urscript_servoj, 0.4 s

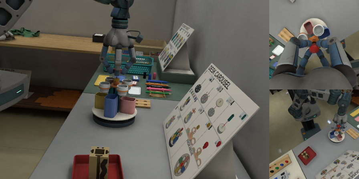R joints 35 -81 31 75 1 73 -154, 511 230 203, 0 0 -100, -94 -34 0, 27, tips 0 -23 156, 23 0 157, 0 23 157, -22 0 157. Torso joints 574. Camera 808 -699 470, -22 92 -33, 96 26 8
servoj([0.6071, -1.4127, 0.5442, 1.3130, 0.0105, 1.2813, -2.6938])
rq_move(212)
set_thumb([0.000, -0.023, 0.156])
set_index([0.023, 0.000, 0.157])
set_middle([0.000, 0.023, 0.157])
set_ring([-0.022, 0.000, 0.157])
set_torso([0.574])

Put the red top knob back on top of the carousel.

servoj([0.6127, -1.4186, 0.5571, 1.3271, 0.0095, 1.2545, -2.6927])
rq_move(236)
set_thumb([0.000, -0.016, 0.154])
set_index([0.012, 0.001, 0.152])
set_middle([0.000, 0.011, 0.151])
set_ring([-0.011, 0.001, 0.151])
